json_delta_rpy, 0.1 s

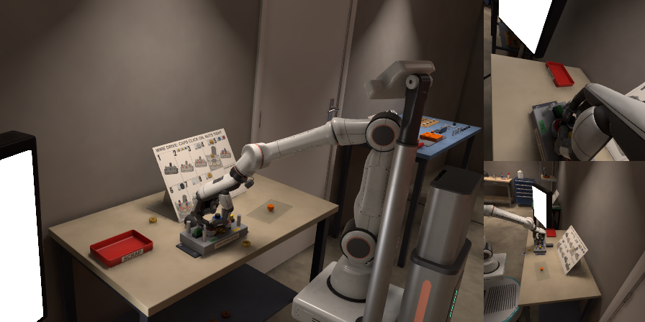R 519 190 73, 0 3 -100, 83 56 2, 2, tips 24 49 155, 25 82 157, 9 64 89, -14 61 80, -31 59 73. Base. Camera -326 1218 794, 55 -77 -34, -80 -60 6

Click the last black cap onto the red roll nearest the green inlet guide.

{"arm": {"thumb": {"thumb_x": -0.5, "thumb_y": -3.0, "thumb_z": 1.0}, "index": {"index_x": -0.5, "index_y": 3.0, "index_z": 1.0}}}
